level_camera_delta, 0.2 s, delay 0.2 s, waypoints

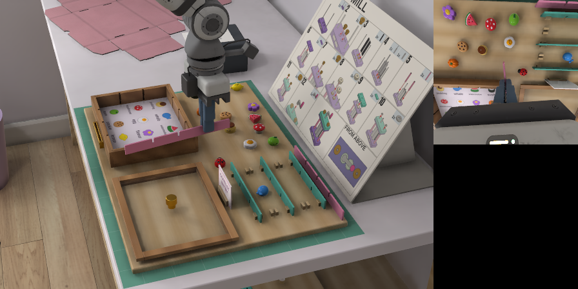R -25 718 1140, 0 100 0, 41 0 -91, 2. Base. Camera 795, -1 56 83, 100 1 0

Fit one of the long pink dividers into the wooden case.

R440490570502424499498 B500500500
